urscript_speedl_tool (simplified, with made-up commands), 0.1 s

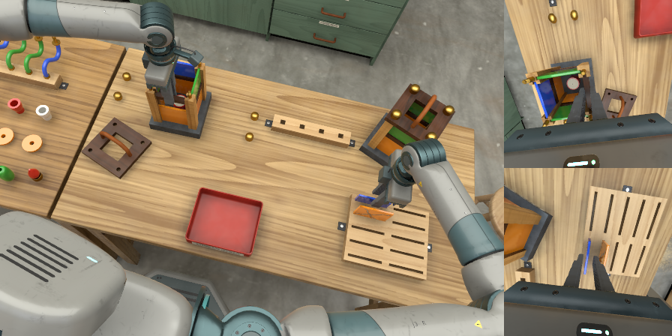R 415 977 350, 0 100 0, -23 0 -97, 24. L -149 890 588, 0 100 0, -19 0 -98, 13. Base. Camera 1053, 7 91 40, 100 -8 0

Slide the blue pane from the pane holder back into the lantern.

right: speedl(in_tool([0.000, -0.006, 0.019, 0.00, 0.00, 0.00]), a=5)
right: rq_move(207)
left: speedl(in_tool([0.004, 0.002, 0.075, 0.00, 0.00, 0.00]), a=5)
left: rq_move(255)
set_base([0.000, 0.000, 0.00])
